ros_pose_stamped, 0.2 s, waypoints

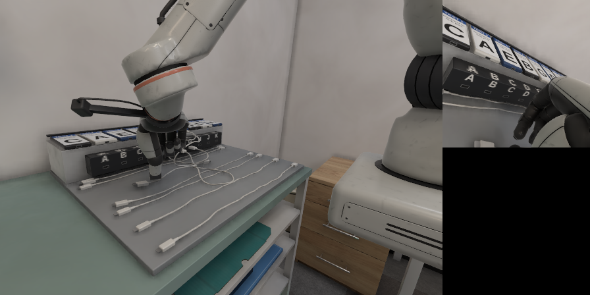R 560 270 50, 19 -14 -97, 81 -54 24, 1, tips 25 50 153, 26 83 156, 9 62 104, -14 57 92, -30 56 83. Base. Camera 123 546 254, 62 -74 -27, -76 -65 5
pose: {position: {x: 0.5595, y: 0.2702, z: 0.0499}, orientation: {x: 0.876, y: 0.466, z: 0.052, w: 0.108}}
gripper: {position: 0.0009}
thumb: {thumb_x: 0.0247, thumb_y: 0.0501, thumb_z: 0.1535}
index: {index_x: 0.0257, index_y: 0.0829, index_z: 0.1556}
middle: {middle_x: 0.0090, middle_y: 0.0617, middle_z: 0.1040}
ring: {ring_x: -0.0142, ring_y: 0.0571, ring_z: 0.0924}
little: {little_x: -0.0302, little_y: 0.0557, little_z: 0.0834}
base: {forward: 0.0000, left: 0.0000, turn_left: 0.000}

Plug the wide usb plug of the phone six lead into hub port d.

pose: {position: {x: 0.5617, y: 0.2689, z: 0.0494}, orientation: {x: 0.862, y: 0.494, z: 0.053, w: 0.101}}
gripper: {position: 0.0022}
thumb: {thumb_x: 0.0247, thumb_y: 0.0490, thumb_z: 0.1547}
index: {index_x: 0.0251, index_y: 0.0847, index_z: 0.1568}
middle: {middle_x: 0.0089, middle_y: 0.0615, middle_z: 0.1054}
ring: {ring_x: -0.0143, ring_y: 0.0571, ring_z: 0.0941}
little: {little_x: -0.0304, little_y: 0.0560, little_z: 0.0841}
